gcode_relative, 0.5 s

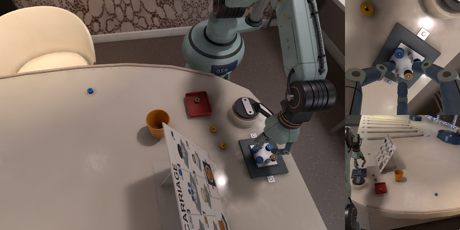R 584 -113 88, 1 0 -100, 8 100 0, 36, tips 0 -26 147, 22 13 147, -22 13 147. Base. Camera 778 -492 723, -51 16 -84, 29 96 1

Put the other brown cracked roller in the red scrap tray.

G91 G1 X16.2 Y16.3 Z-0.6 A-0.1 B0.1 C-19.9 S35.6
